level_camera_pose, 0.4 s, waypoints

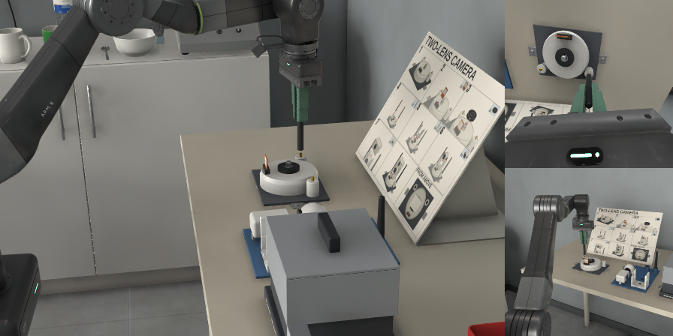R 80 569 1603, 0 100 0, -32 0 95, 10. Camera 698, -1 39 92, 100 3 0
R520642651500600500468500595010

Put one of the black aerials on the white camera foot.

R520643651500600500468500595000
